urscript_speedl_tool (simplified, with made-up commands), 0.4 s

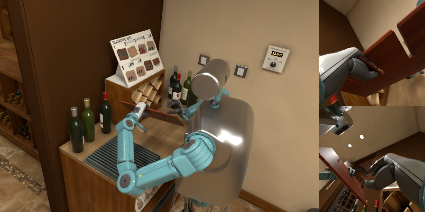R 138 815 1302, -75 -6 -66, 0 -100 9, 27, tips 15 26 124, 21 68 125, 4 68 125. L 6 741 1142, 41 59 70, -8 79 -61, 4, tips 14 -36 124, 20 -53 125, 5 -56 125. Base. Camera 1053, 5 52 85, 100 -10 0

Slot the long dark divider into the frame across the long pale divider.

right: speedl(in_tool([0.046, 0.021, -0.004, -0.43, 0.17, 0.55]), a=5)
right: rq_move(183)
right: set_thumb([0.000, 0.000, 0.000])
right: set_index([0.000, 0.000, 0.000])
right: set_middle([0.000, 0.000, 0.000])
left: speedl(in_tool([0.031, -0.022, 0.003, 0.31, 0.09, -0.08]), a=5)
left: rq_move(255)
left: set_thumb([0.000, 0.000, 0.000])
left: set_index([0.000, 0.000, 0.000])
left: set_middle([0.000, 0.000, 0.000])
set_base([0.000, 0.000, 0.000])
